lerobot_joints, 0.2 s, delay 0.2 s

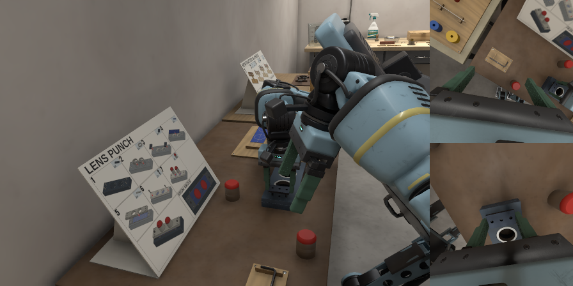R joints 140 23 -86 112 106 -94 20, 418 -52 55, 0 -1 -100, 94 -34 0, 57. L joints 157 52 -75 111 107 -110 63, 449 255 246, 34 -1 -94, -1 -100 1, 110. Torso joints 286. Base. Camera 554 757 556, 4 -92 -40, -100 -2 -7
{"right_j1.pos": 139.5, "right_j2.pos": 23.3, "right_j3.pos": -86.4, "right_j4.pos": 112.4, "right_j5.pos": 106.4, "right_j6.pos": -93.9, "right_j7.pos": 19.8, "right_grip.pos": 52, "left_j1.pos": 156.8, "left_j2.pos": 52.3, "left_j3.pos": -74.5, "left_j4.pos": 111.1, "left_j5.pos": 107.1, "left_j6.pos": -109.8, "left_j7.pos": 62.7, "left_grip.pos": 100, "t1.pos": 285.6, "forward.pos": 0.0, "left.pos": 0.0, "turn_left.pos": 0.0}

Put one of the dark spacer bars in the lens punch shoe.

{"right_j1.pos": 138.6, "right_j2.pos": 23.4, "right_j3.pos": -87.1, "right_j4.pos": 112.9, "right_j5.pos": 105.3, "right_j6.pos": -93.2, "right_j7.pos": 20.0, "right_grip.pos": 43, "left_j1.pos": 156.8, "left_j2.pos": 52.3, "left_j3.pos": -74.5, "left_j4.pos": 111.1, "left_j5.pos": 107.1, "left_j6.pos": -109.8, "left_j7.pos": 62.7, "left_grip.pos": 100, "t1.pos": 285.6, "forward.pos": 0.0, "left.pos": 0.0, "turn_left.pos": 0.0}
